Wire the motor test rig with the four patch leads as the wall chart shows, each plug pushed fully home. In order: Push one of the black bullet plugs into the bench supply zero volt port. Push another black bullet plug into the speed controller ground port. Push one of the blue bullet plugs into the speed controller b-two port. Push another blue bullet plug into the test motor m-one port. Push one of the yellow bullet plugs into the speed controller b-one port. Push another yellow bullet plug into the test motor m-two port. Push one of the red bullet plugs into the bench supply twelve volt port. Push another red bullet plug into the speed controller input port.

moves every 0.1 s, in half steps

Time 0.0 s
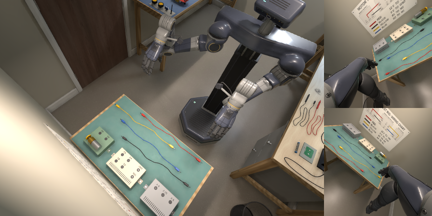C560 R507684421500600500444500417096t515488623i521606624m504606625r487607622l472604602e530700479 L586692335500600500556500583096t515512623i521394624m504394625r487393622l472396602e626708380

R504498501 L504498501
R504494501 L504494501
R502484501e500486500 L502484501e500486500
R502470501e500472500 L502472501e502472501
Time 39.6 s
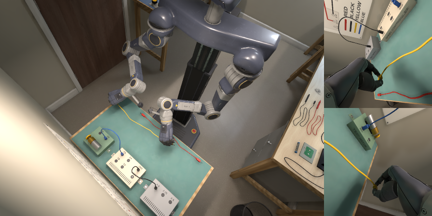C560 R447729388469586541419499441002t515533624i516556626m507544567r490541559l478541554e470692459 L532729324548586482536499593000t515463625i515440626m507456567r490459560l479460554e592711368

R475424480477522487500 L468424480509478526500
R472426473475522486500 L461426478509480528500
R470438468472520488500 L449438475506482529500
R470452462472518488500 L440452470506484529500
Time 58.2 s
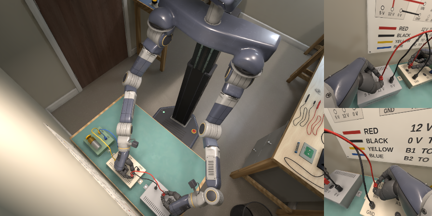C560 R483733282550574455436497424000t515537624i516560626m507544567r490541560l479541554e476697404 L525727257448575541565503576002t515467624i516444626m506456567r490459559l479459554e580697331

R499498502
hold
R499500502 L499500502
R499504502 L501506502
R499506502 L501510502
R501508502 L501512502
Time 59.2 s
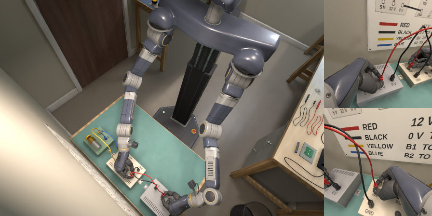C560 R483736282550574455436497424000t515537624i516559626m507544567r490541560l479541554e476697404 L525731257448575541565503576002t516467624i516444626m506456567r490459559l479459554e581697331

Lt500494498i501506498r500500501l500500501
Rt500507498i501492498 Lt500493498i501507498r500499500
Rt500508498i501491498m500500499r500501499l500500499 Lt499492498i501508498m500500499r500499499l500500499
Rt500511497i501489497r500501498 L501502502t500489497i502511497
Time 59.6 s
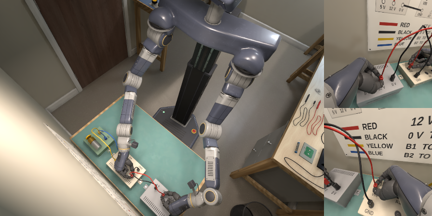C560 R483736282550574455436497424000t515537624i516559626m507544567r490541560l479541554e476697404 L525731257448575541565503576001t517466624i516444626m506456567r490458559l478459554e581697331

R501506502t501518494i503482494 L501506504t500482494i503518493
R501510502t503526489i505474489m500501498r500501498l500500499 L501510504t502475490i505526488m500500498r500500498l500499499
R503514503i505474488r500501498l500501498 L501514504500500500500t501475490l500499499
R503516503t502526489i505474488m500501498 L501516504i505526488m500499498r500499498l500499498
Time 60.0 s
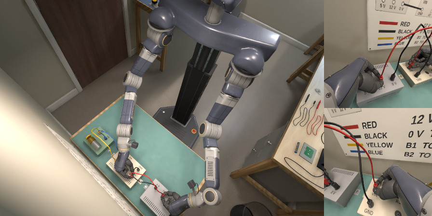C560 R483737282550574455436496424000t516538624i516559626m507545565r490543558l478541552e477697404 L525732257447575541564503576000t516465624i516444626m507456565r490458557l478459552e581697331

R503520503m500500498 L501520504
R501524502r500500499 L501524504m500500499
R501528502 L501526504
R503528503 L499526504
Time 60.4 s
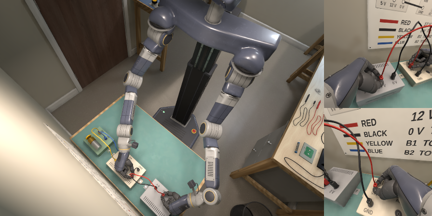C560 R483739282550573454435496424000t516538624i516558626m507545563r490543556l478542551e477697404 L525734257447574541564504577000t517465624i516445626m507455564r490457556l478458551e581697331

R503524503
Li505526487m500500499r500500499
hold
R503522503
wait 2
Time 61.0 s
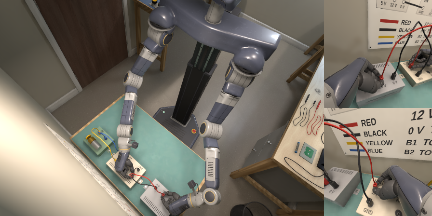C560 R483739282550573453435495424000t517538624i516558626m507545563r490543556l478542551e477697403 L525734257447574541564504577000t518466624i517445626m507455563r490457556l478458551e581696330

R503514503t500513495i502486495 L500514506t500487496i502514495
R503506503506500502500t499500500i500499500 L500506506t499500500i500501500
R501502504509500505500t500498500i500501500 L501500504498500493500t500502500i500499500
R500496508512500510500t500498500i500503500 L504494501491500487500t500503500i500498500
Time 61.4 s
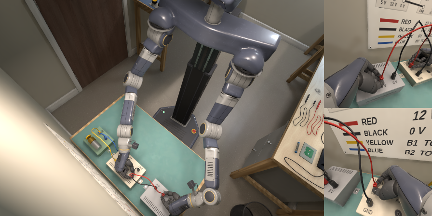C560 R483740282548576456436497424002t517536625i516560626m507545563r490543556l478542551e477698403 L525734257448575540564503577003t518467624i516444626m507455563r490457556l478458551e581697331

R495476511516500517500t500497500i500503500 L511480497485500481500t500503499i500497499
R491462516522500525500t499492500i499507499m500500502r500499502l500499501 L516464496478500475500t499507500i499490499m500500502r500501502l500501501
R499452518523500528500t499484500i499514499m500497504r500499504l500500503 L515454505477500472500t498515500i499482499m500503504r500503503l501503503
R513452520526500526500t499484500i499513499m499499507l500499504e483474472 L516450517477500470500i499483500m500500505r500502506l500501504
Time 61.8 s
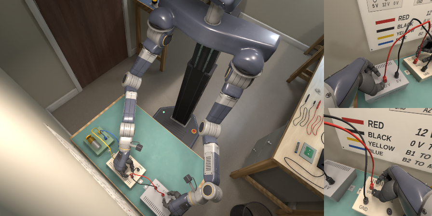C560 R481733285535588468436498423013t516528625i515568626m507544565r490542558l478541552e476696401 L529728256463588528565503576015t517475624i516434625m507456564r490458557l478460552e581699334

R526452531524500524500m499500506r500499506e486478477 L523454534479502473500t498508500m500500506r500501504l501501503
R540456543519500522500i500503500m500501506r500499505l501498504e495490488 L534458547483502478500m500500506r500500503l500499504
R551466554511500514500m500500505r500499505 L546468557491500487500m500500506r500500502l501501504
R554478564r500500502l501499503 L552478565497500495500r500500502l501501504
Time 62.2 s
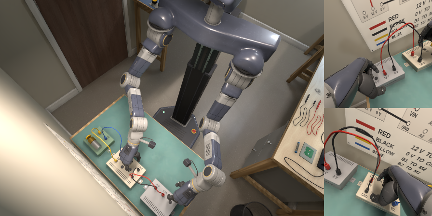C560 R488724294520596480436498423028t515517625i515576625m506543573r490540564l478539557e475694400 L536719265478596517565502576028t515483624i515424625m507457572r490460562l478460557e584704342

R556490566502498501500r500500502 L556488566r500500502
R556498564r500500501l500500502 L556496564r500500502
R552502559e518522532 L550500558r500500502l500500501
R544502550 L542502550r500500502
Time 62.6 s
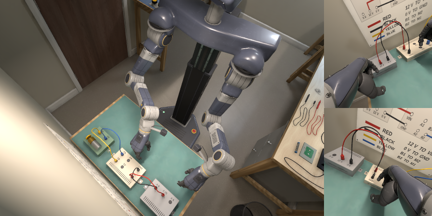C560 R500723308520596481436498423028t515517625i515576625m506543574r490540566l478539560e479701408 L548718278478596516565502576028t515483624i515424625m507456574r490460565l479461559e590709353

R531500536 L531502536
R519500522 L519502522
R509500511 L507500510
hold
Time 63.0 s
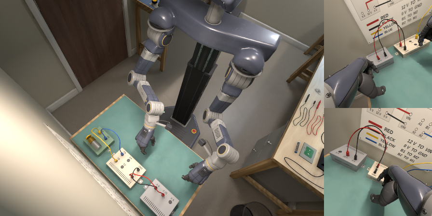C560 R504723313520596481436498423028t515517625i515576625m506543574r490540566l478539560e482703411 L553718284478596517565501576028t515483624i515424625m507456574r490460566l479461560e592710358

hold
hold
hold
hold
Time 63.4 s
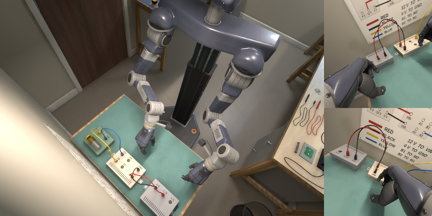C560 R504723313520596481436499423028t515517625i515576625m506543574r490540566l478539560e482703411 L553718284478596517565501576028t515483624i515424625m507456574r490460566l479461560e592710358

hold
hold
hold
hold
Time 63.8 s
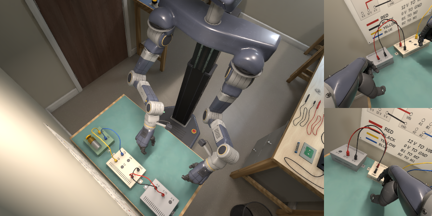C560 R504723313520596481436499423028t515517625i515576625m506543574r490540566l478539560e482703411 L553718284478596517565501576028t515483624i515424625m507456574r490460566l479461560e592710358

done
